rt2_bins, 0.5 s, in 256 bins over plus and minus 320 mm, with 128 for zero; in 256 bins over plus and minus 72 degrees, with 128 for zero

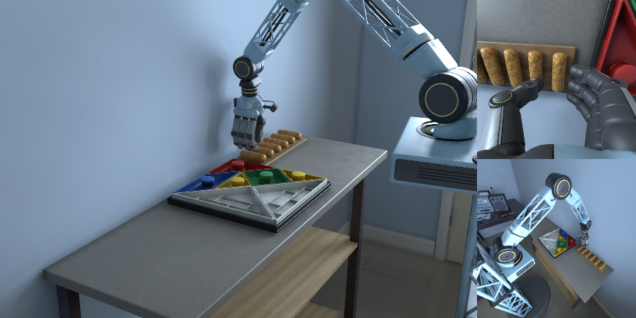R 718 -246 83, -2 -11 -99, 17 98 -11, 45, tips 0 -35 176, 30 33 178, 0 33 178, -30 33 178. Camera -6 1749 805, 34 -87 -35, -93 -36 0

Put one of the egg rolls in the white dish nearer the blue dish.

0 128 128 115 128 128 128 199 128 132 127 128 126 128 128 125 128 128 125 128
